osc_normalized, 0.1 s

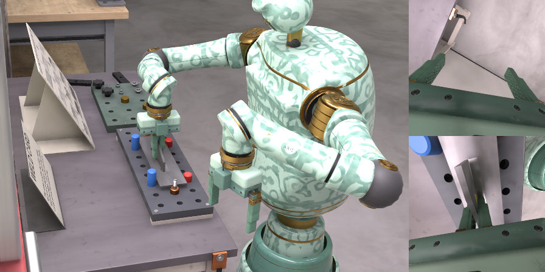R 421 -90 69, 0 1 -100, -100 0 0, 6. L 391 399 195, -1 0 -100, -34 94 1, 110. Base. Camera 842 1433 965, -30 -83 -47, -95 31 6

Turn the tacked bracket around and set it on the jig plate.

[0.000, -0.001, -0.011, 0.001, -0.004, -0.006, 0.53, 0.000, 0.000, 0.000, 0.000, 0.000, 0.000, -1.00, 0.000, 0.000, 0.000]
